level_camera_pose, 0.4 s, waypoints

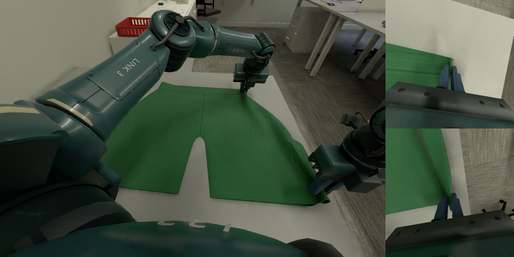R 281 357 171, -2 100 1, 99 2 -10, 11. L 206 372 597, 5 91 41, 99 -1 -11, 7. Base. Head 35 45. Camera 1175, 0 71 71, 100 0 0
R570589293498600501599502490011 L552593399505591541599499489007 B500500500 E500500

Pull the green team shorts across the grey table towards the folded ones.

R555554295486599501599514491007 L546579400509592538599495489007
